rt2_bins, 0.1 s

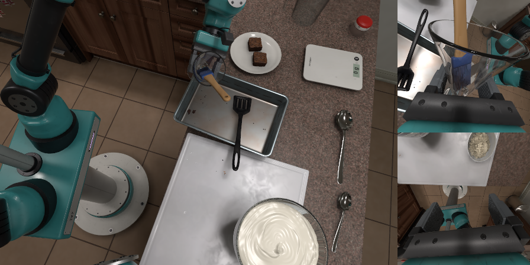R 551 -294 334, 0 0 -100, 0 -100 0, 94. L 577 271 200, -19 -81 -55, -96 3 29, 60. Camera 600 -145 812, -2 35 -94, 100 10 1

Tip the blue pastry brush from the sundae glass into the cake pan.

0 128 128 128 128 128 128 0 128 143 123 141 132 127 120
